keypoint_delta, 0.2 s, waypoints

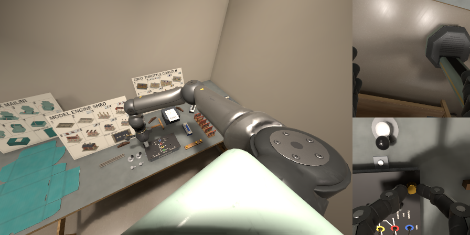R -192 682 377, 1 100 1, -45 -1 89, 9, tips 0 -14 145, 23 83 143, 0 14 147, -23 86 142. L -547 358 -135, 0 100 0, 82 0 57, 126, tips 0 76 145, 23 -74 147, 0 -74 147, -23 -74 147. Base. Head -34 49. Camera 742, 0 75 66, 100 0 0

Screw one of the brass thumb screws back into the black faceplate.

R499501500512499503486500494t500499500i500500500m500500500r500501500 L500500500 B500500500
